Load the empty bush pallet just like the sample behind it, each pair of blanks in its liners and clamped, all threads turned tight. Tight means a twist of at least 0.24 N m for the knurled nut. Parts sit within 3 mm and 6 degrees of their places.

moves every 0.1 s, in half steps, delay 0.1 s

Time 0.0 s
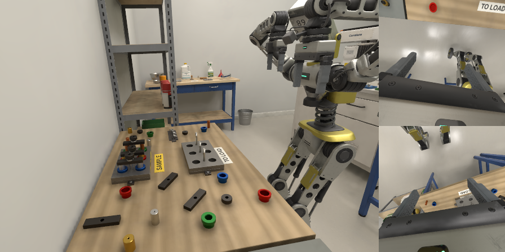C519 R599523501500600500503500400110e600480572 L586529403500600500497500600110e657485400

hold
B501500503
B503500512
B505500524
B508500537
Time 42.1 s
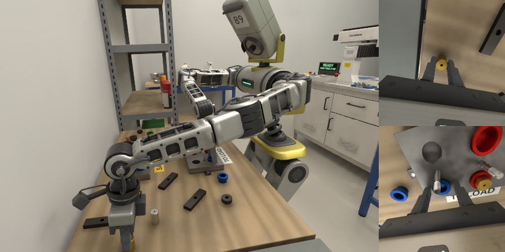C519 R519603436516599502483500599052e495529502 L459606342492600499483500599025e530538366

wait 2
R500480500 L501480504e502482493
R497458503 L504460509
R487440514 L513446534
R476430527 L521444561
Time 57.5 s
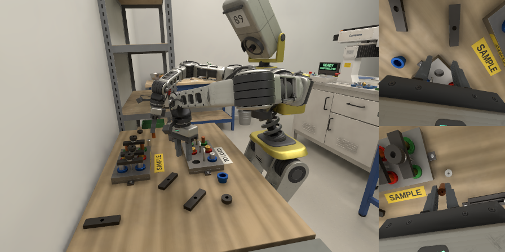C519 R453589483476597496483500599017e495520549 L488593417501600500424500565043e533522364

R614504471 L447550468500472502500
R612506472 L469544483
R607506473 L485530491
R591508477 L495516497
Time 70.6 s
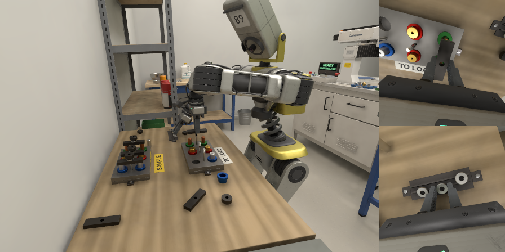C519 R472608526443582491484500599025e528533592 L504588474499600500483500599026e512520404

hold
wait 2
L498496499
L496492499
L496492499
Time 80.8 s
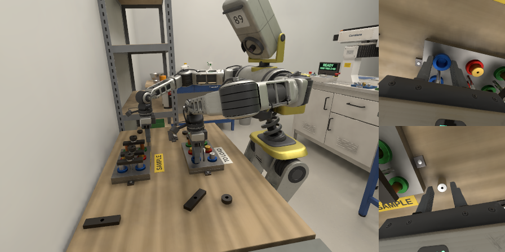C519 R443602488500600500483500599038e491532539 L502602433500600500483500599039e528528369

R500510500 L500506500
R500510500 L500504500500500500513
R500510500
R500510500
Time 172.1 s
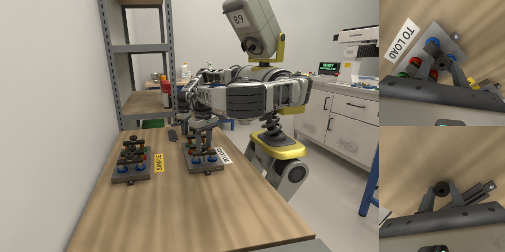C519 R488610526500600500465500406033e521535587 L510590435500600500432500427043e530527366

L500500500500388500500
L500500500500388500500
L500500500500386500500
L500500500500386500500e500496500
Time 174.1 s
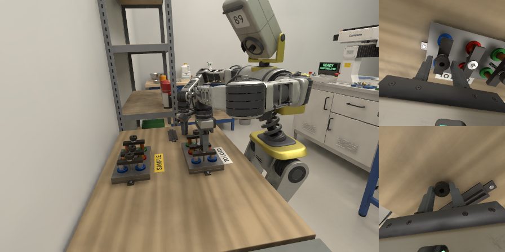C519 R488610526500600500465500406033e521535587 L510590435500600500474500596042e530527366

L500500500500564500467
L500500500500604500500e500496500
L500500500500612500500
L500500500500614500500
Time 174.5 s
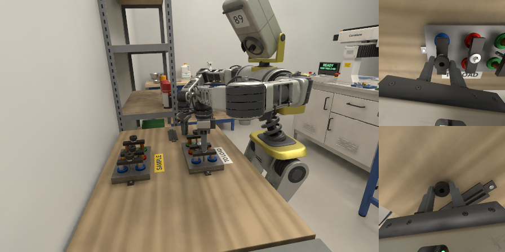C519 R488610526500600500465500406033e521535587 L510590435500600500516500599033e530527366

L500500500500614500500
L500500500500614500500e501496498
L500500500500612500500
L500500500500612500500
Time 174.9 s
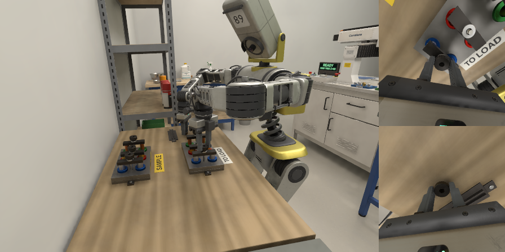C519 R488610526500600500465500406033e521535587 L510590435500600500584500554033e530527366

L500500500500614500500
L500500500500614500500e500500500
L500500500500614500500
L500500500500614500500
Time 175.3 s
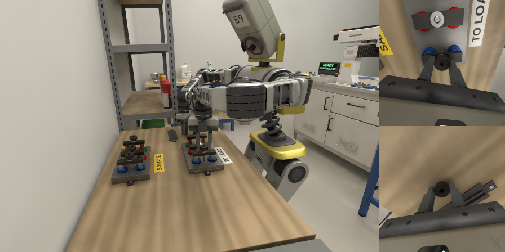C519 R488610526500600500465500406033e521535587 L510590435500600500596500474033e530527366

L500500500500612500500e500496500
L500500500500612500500
L500500500500614500500
L500500500500614500500
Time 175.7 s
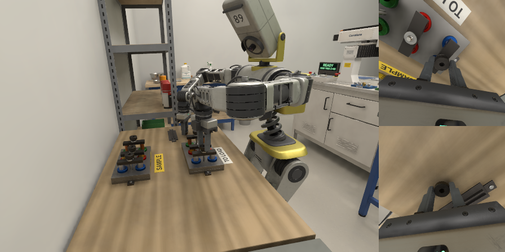C519 R488610526500600500465500406033e521534587 L510591435500600500545500411033e530527366

L500500500500612500500e500500500
L500500500500612500500
L500500500500614500500
L502500500500614500500e501496498
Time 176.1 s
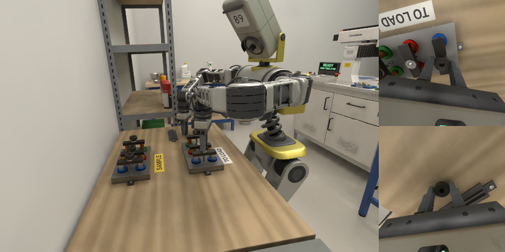C519 R488610526500600500465500406033e521535587 L510591435500600500465500407033e530528366

L500500500500606500500
L500500500500566500500
L500500500500524500500
hold
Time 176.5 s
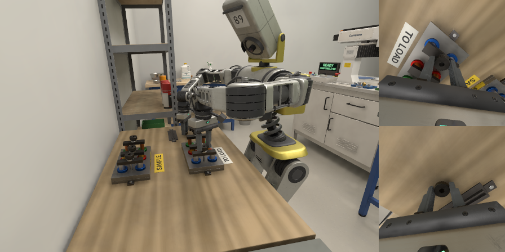C519 R488610526500600500465500406033e521535587 L510591435500600500418500443033e530527366

hold
L500500500500454500510
L500500500500408500509
L500500500500388500500e500498500
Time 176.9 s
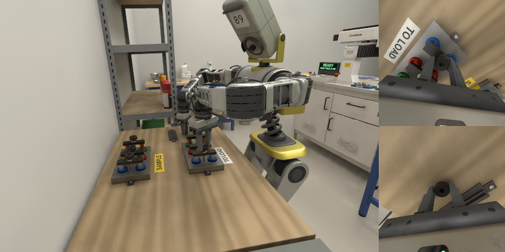C519 R488610526500600500465500406033e521535587 L510591435500600500432500427042e530528366

L502500500500388500500
L500500500500388500500
L500500500500386500500e500496500
L500500500500386500500
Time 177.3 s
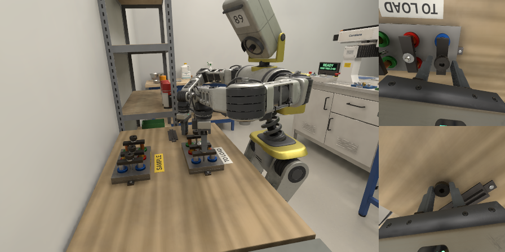C519 R488610526500600500465500406033e521535587 L510591435500600500508500400042e530528366

L500500500500388500500
L500500500500388500500
L500500500500386500500e500496500
L500500500500386498500
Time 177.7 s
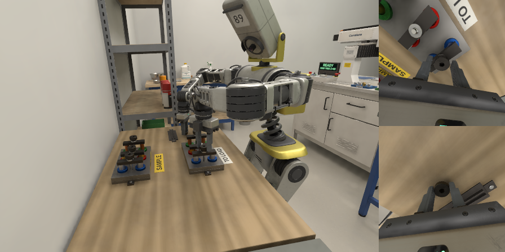C519 R488610526500600500465500406033e521534587 L510591435500600500579500439042e531528366

L500500500500386498500
L500500500500388500500
L500500500500388500500e501496498
L500500500500386500500
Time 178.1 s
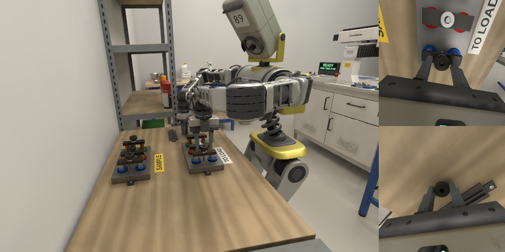C519 R488610526500600500465500406033e521534587 L510591435500600500598500518042e530528366

L500500500500386500500
L500500500500388500500e500498500
L500500500500388500500
L500500500500386500500
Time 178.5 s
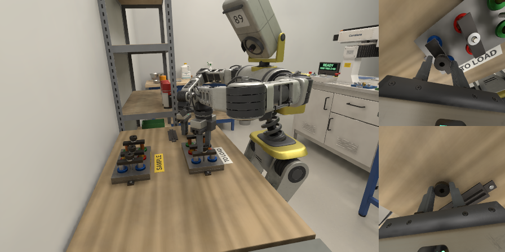C519 R488610526500600500465500406033e521535587 L510591435500600500553500585042e531527366

L500500500500386500500e500498500
L500500500500388500500
L500500500500402500460
L500500500500478500460
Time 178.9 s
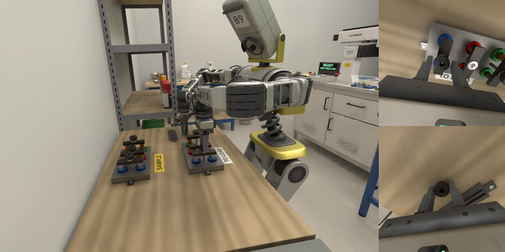C519 R488610526500600500465500406033e521535587 L510591435500600500473500596042e530527366

L500500500500560500466
L500500500500602500500e500498500
L500500500500610500500
L500500500500610500500
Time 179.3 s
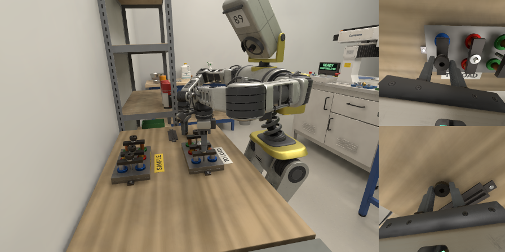C519 R488610526500600500465500406033e521535587 L510591435500600500514500599033e530527366

L500500500500610500500e501496498
L500500500500610500500
L500500500500610498500
L500500500500610500500
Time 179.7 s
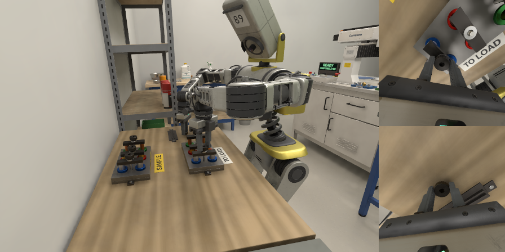C519 R488610526500600500465500406033e521535587 L510591435500600500582500558033e530527366

L500500500500610500500e501498498
L500500500500610500500
L500500500500610500500
L500500500500610500500
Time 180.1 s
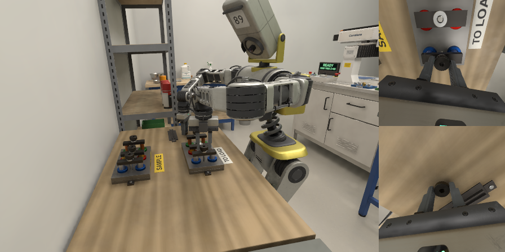C519 R488610526500600500465500406033e521535587 L510591435500600500598500481033e531527366

L500500500500610500500e499498502
L500500500500610500500
L502500501500610500500
L502500501500612500500e499496502
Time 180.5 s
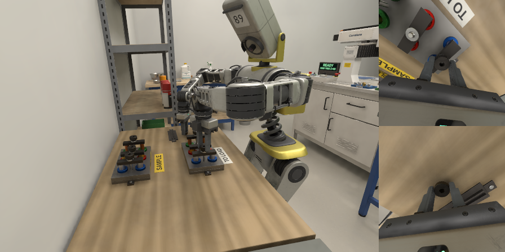C519 R488610526500600500465500406033e521535587 L510591435500600500555500416033e530527366

L500500500500606500500
L500500500500568500500
hold
hold
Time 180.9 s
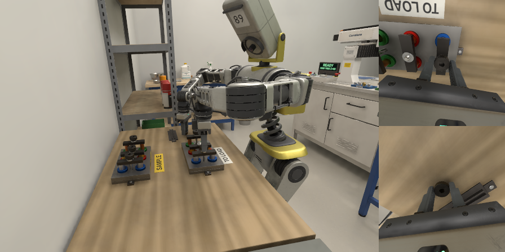C519 R488610526500600500465500406033e521535587 L510591435500600500499500400033e530527366

L500500500500502500500
hold
L500500500500506500500
L500500500500530500500
L500500500500554500500
L500500500500566500500
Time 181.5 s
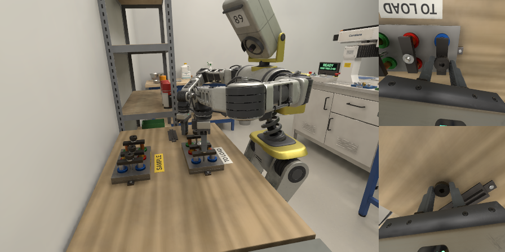C519 R488610526500600500465500406033e521535587 L510591435500600500491500400034e530527366

L500500500500564500500
L500500500500548500500
L500500500500528500512
hold
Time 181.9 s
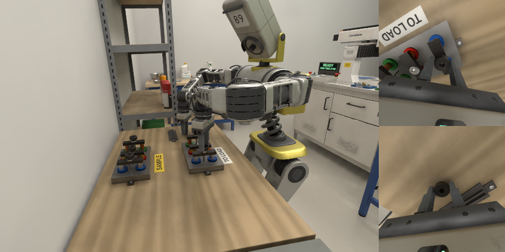C519 R488610526500600500465500406033e521535587 L510591435500600500451500413033e530528366

hold
hold
hold
hold
R500482500 L500478500e502482500
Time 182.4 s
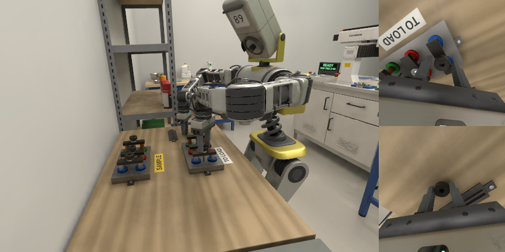C519 R488610526500600500465500406033e521535587 L510591435500600500446500416045e530528366

R501460496 L502458493500498500500e510472491
R506434476500494500500 L514450459500488502500e541476465
R513418453500484500500 L529456420500474500535e578486433
R519420427500466500500 L541472393500456500500e608496421
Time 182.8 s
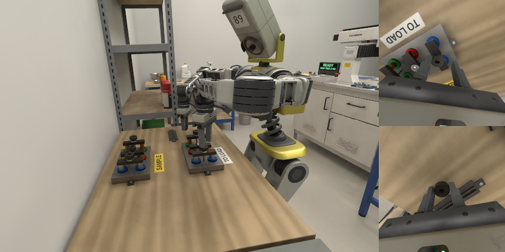C519 R489600523500600500468500405033e521532587 L512583429500600500451500413045e534524363

R523434412500452500500 L544488388500446500500e622506428
R524450407500442500500 L540500397500452498500e621514441
R524460407500436500500e439476429 L533502411500462498500
R523470412500434500500e446472425 L525506436498476499500
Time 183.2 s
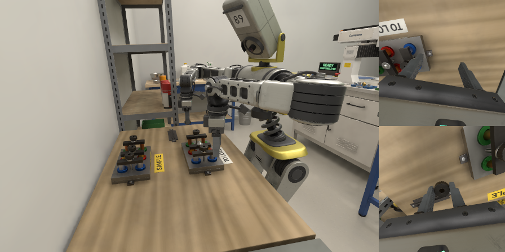C519 R494586504500600500505500400033e510527577 L521580407500600501484501401080e559525348

R522476416500432500500 L514508459498488500500
R521480418500432498500 L507506480
R520480417500434498500
R522486414500434500500
